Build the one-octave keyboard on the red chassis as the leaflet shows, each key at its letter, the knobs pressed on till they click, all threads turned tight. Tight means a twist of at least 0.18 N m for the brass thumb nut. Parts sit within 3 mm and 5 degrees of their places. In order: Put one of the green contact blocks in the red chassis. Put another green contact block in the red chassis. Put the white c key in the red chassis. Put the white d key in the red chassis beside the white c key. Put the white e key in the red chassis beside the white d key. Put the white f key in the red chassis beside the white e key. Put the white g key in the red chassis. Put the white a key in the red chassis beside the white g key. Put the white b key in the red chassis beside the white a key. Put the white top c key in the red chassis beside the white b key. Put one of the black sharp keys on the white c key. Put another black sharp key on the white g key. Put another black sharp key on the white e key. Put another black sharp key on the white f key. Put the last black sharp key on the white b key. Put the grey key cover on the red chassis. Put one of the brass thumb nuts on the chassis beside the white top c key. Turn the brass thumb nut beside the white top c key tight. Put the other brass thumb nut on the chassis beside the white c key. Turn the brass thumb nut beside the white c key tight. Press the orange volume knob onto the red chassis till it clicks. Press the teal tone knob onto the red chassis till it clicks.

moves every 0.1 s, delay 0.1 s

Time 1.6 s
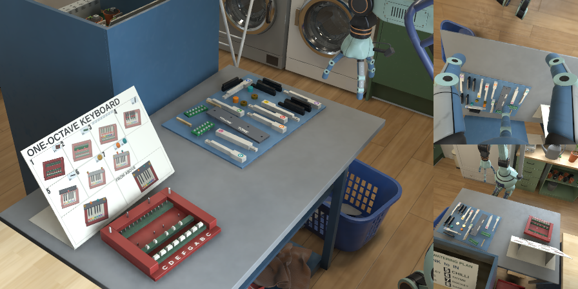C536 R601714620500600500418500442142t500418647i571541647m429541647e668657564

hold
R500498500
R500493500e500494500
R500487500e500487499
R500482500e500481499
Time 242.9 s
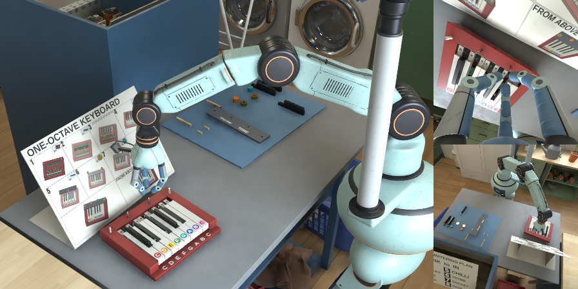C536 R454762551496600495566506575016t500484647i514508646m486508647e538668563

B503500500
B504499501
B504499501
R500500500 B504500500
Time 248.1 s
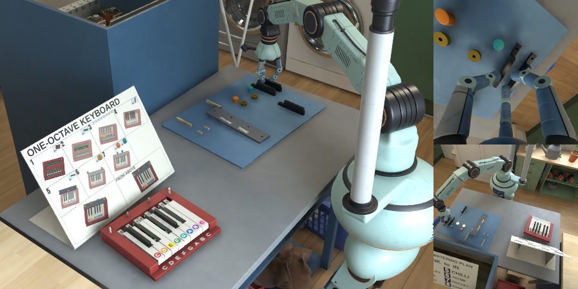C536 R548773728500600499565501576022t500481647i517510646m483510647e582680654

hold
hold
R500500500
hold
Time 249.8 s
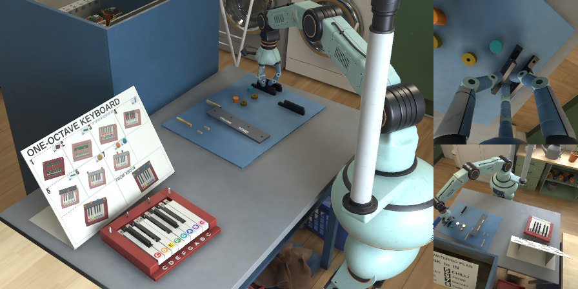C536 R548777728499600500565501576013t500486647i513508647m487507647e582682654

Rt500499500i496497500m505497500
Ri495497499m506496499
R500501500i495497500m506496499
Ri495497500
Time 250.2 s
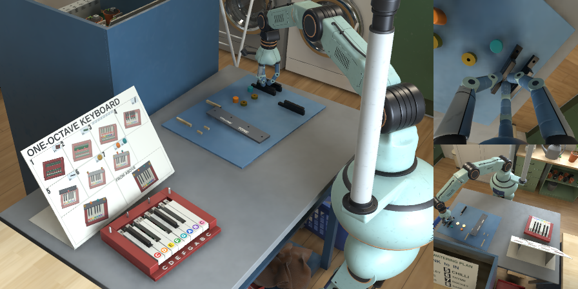C536 R548777728499600499565501576007t500484647i508505647m493505647e582682654

hold
Rt500506497i495497496m506496496
Rt500508497i493496495m508495495
Rt500508497i493496495m509495495
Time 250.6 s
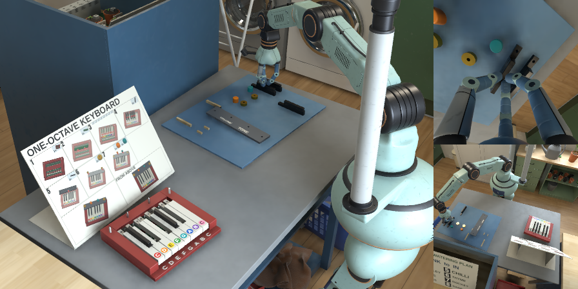C536 R548777728499600500565501576003t500486646i507503647m494503647e582682654

R500498500t500505498i492496495m510495494
R500494500t500506498i491495495
R500487500t500507497i490495494m511494493
R500482500t500508496i489494493m512493492
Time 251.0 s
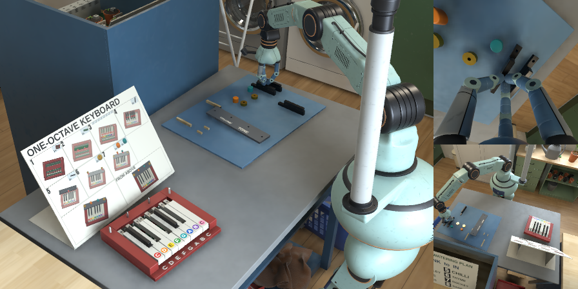C536 R548775728499600499565501576000t500488646i506503646m495503647e582681654

R500484500t500509495i488494492m513493491
R500490500t500510495i486493492m514492491
R500495500i486493491m515492490
Rt500511494i485492490m516491489
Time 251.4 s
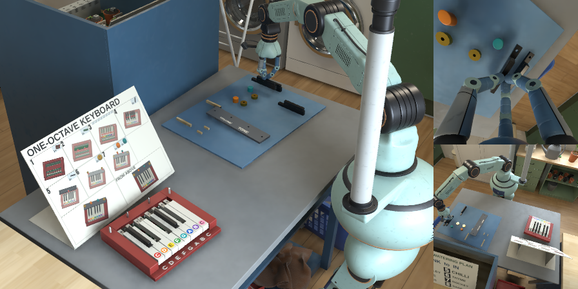C536 R548770728499600499565501576000t500488646i506503646m495503647e582678653

hold
hold
R498497497
R496493491
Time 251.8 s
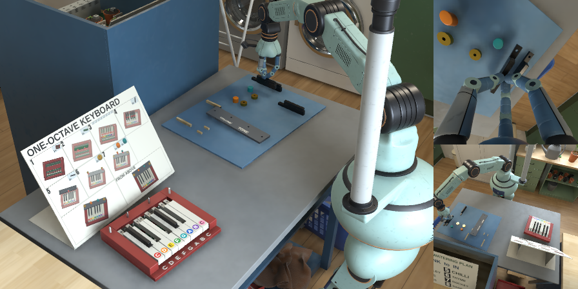C536 R548769728499600499565501576000t500489646i506503646m495503647e582677653

R491486479
R485480466
R479478454
R476481447
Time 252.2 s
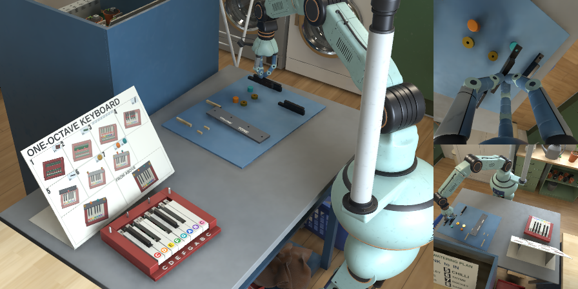C536 R542762714499600500565500576000t500489646i506503646m495503647e580662644

R475489445
R476496445499500501500
R475499445
R475500446
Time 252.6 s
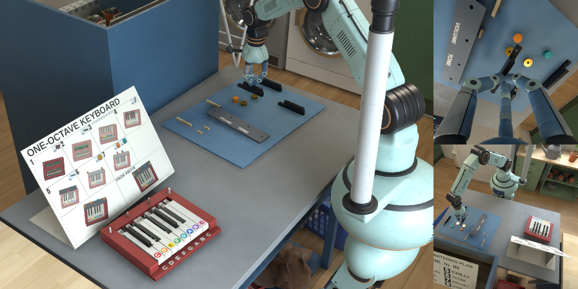C536 R531759690499600500565501576000t500489646i506503646m495503647e575648631

R475500445
R475500445499501500500
R475500445
R475500445
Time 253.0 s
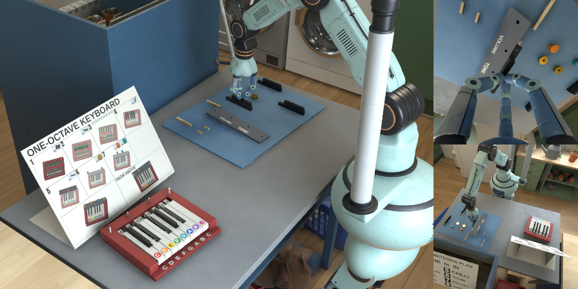C536 R520759666499600500566501575000t500489646i506503646m495503647e571641619

R475500446
R476500446498500501500
R475500446
R475500445
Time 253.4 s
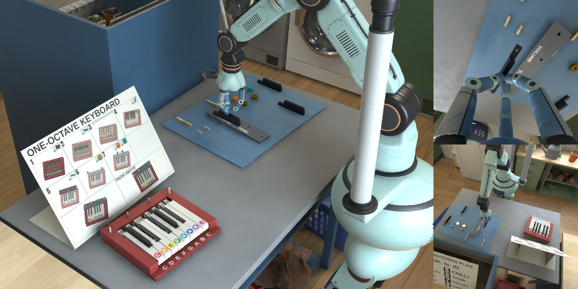C536 R509759643498600499566502575000t500489646i506503646m495503647e566638608

R475500444
R475500445
R475500446
R475500446
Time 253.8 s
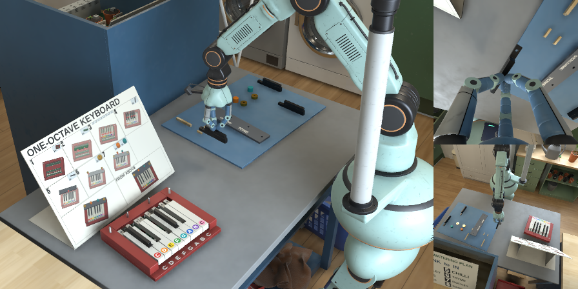C536 R498759619498600499566502575000t500489646i506503646m495503647e561637597

R475500446499501501500
R475500446
R476500446
R475500445
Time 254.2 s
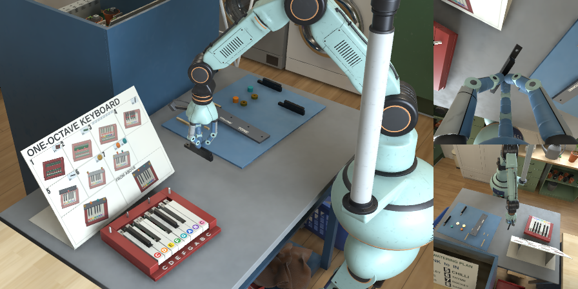C536 R487759595498600499566503575000t500489646i506503646m495503647e555639586

R475500445
R475500445
R475500445498500501500
R475500445
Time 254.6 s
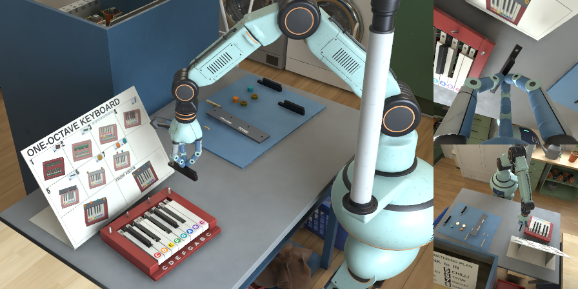C536 R476759571498600498566503575000t500489646i506503646m495503647e549644575

R475499446
R475500446
R475500445
R475500446499501501500
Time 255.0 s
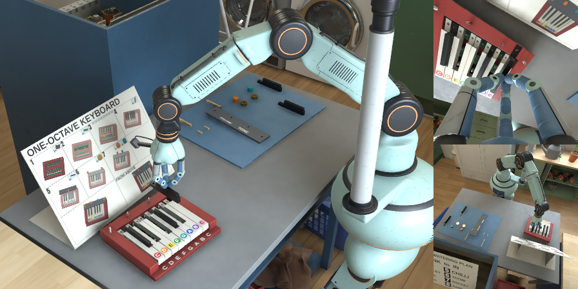C536 R465759547498600497566504575000t500489646i506503646m495503647e542653563

R477503450
R480508456
R485515468
R491519481
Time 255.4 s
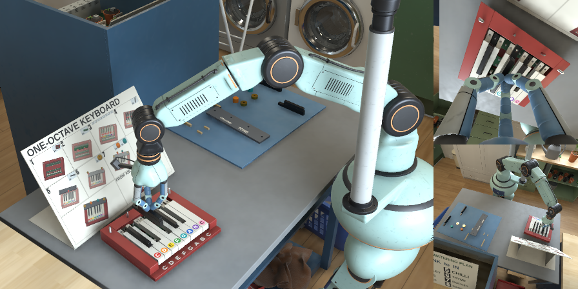C536 R457762528497600497567504574000t500489646i506503646m495503647e536667553

R496516492
R499509498
R500504500
hold
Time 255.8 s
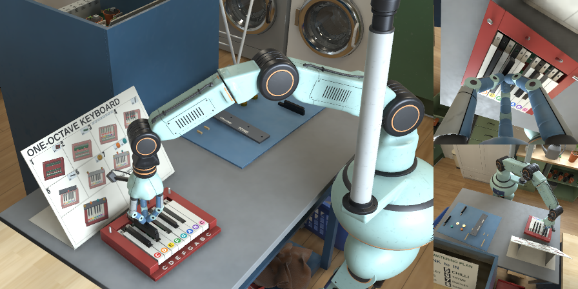C536 R456767526497600497567505574000t500489646i506503646m495503647e535671551

hold
hold
R501501501
R501502501499500499500
R501503500
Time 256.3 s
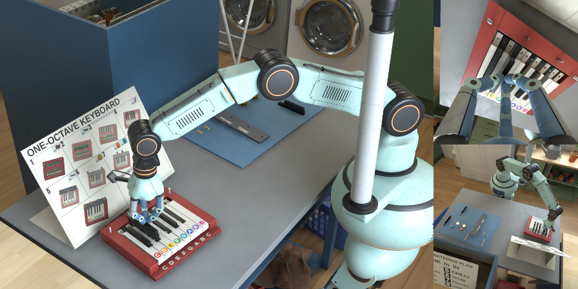C536 R456767526497600496567505574000t500489646i506503646m495503647e535671552

R500503500
R500505500
R500507500
R500508500
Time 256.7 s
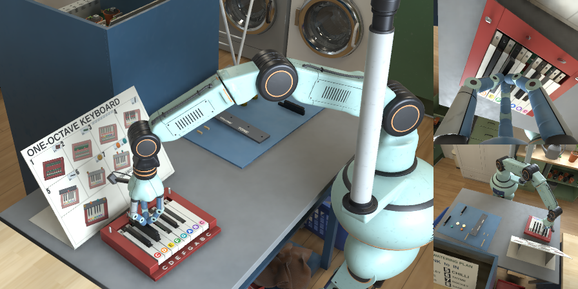C536 R456769526498600496567505574000t500489646i506503646m495503647e534672552

R500507500
R500505500
R500503500
hold
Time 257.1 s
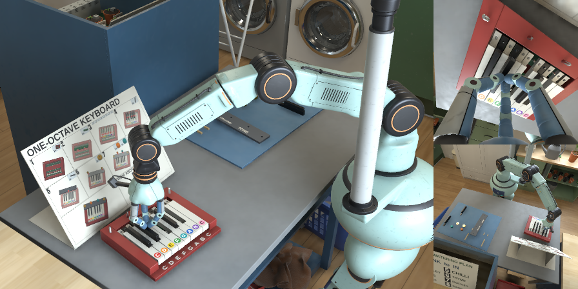C536 R456772526498600496567505574000t500489646i506503646m495503647e534673552

hold
Rm515491490
Rt500507496i491495493m510495493
Rt500501499i500501498m499501498
Rt500496500i507505500m492505500
Rt500495501i507505501m492505501
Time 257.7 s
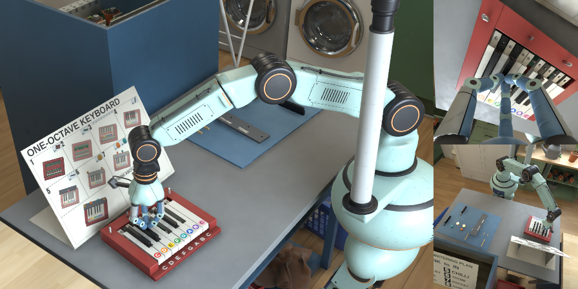C536 R456772526498600496567505574002t500489646i507503645m494503646e534673552

hold
hold
R500498500
R500494500
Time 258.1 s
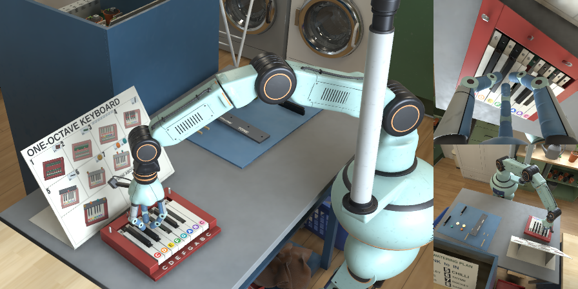C536 R456772526498600496567505574015t500484647i513508646m487508647e534673552

R500489501
R502486503t500497500i503502500m497502500
R506489512
R511493522t500498500
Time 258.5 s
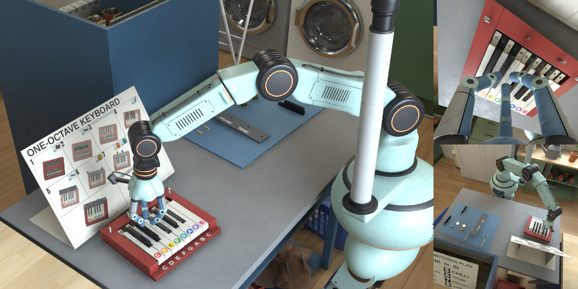C536 R457767527497600496567505574018t500482647i515509646m486508647e536668553

R516497537
R521499547501500499500
R525500553
R526500555
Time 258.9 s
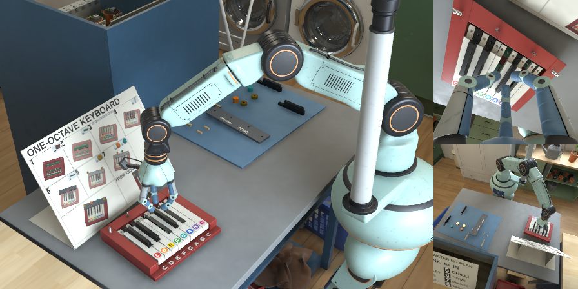C536 R464766544498600496567504574022t500481647i516510646m484510647e540657563

R526500554
R526500555
R526500556
R525500555
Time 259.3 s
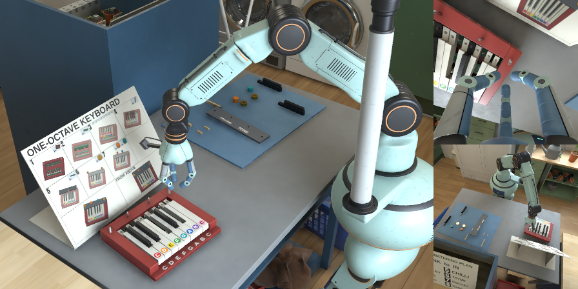C536 R476766568498600496567505574022t500481647i516510646m484510647e546647576

R525500555
R525500555501499499500
R526500555
R525500554
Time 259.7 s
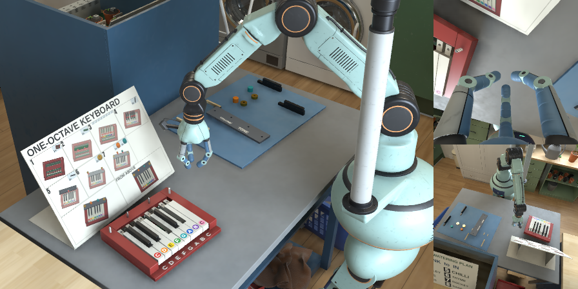C536 R487766592498600496566504575022t500481647i516510646m484510647e552643588

R526500555
R526500555
R526500555502500500500
R525500554
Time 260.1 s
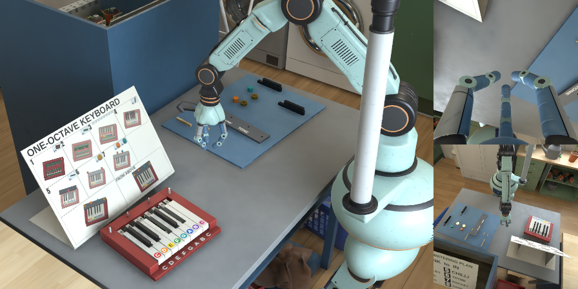C536 R498766616498600496567504575022t500481647i516510646m484510647e558640599

R525500554501500499500
R526500556
R526500555
R526500555
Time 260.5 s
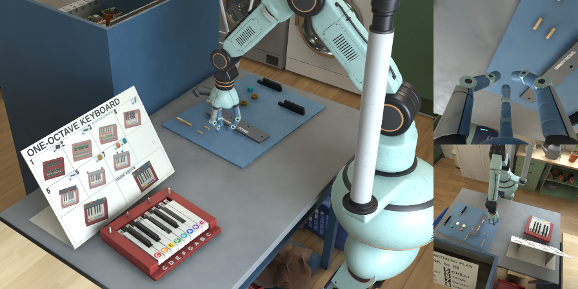C536 R509766640498600497566503575022t500481647i516510646m484510647e564641611

R525500555
R525500554501499499500
R525500554
R526500555
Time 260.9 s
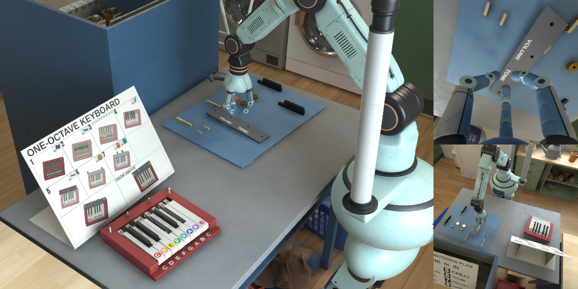C536 R521766664499600497566503575022t500481647i516510646m484510647e569645622

R526500556502500500500
R526500555
R525500554
R526500555
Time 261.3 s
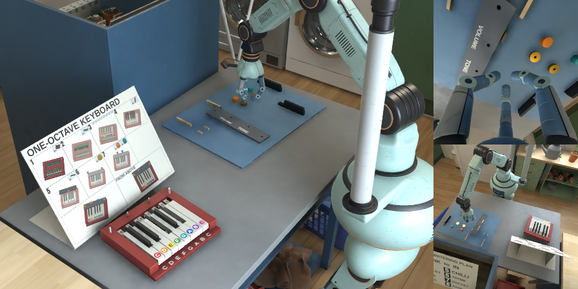C536 R532766687499600498566502575022t500481647i516510646m484510647e575651634

R526500556
R525500555501500499500
R526500555
R525501555
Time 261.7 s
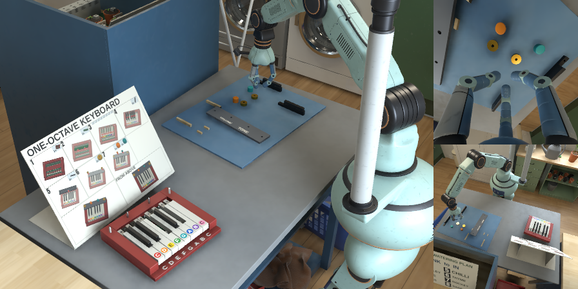C536 R543766711499600499566502575022t500481647i516510647m484510647e581664646

R524504552
R521508545
R515515532
R509520519
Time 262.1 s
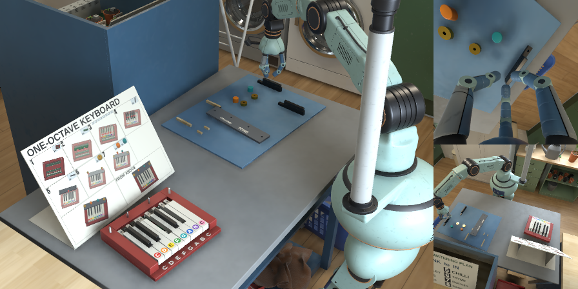C536 R553768732499600498566502575022t500481647i516510647m484510647e585683656

R503516509
R500510503
hold
hold
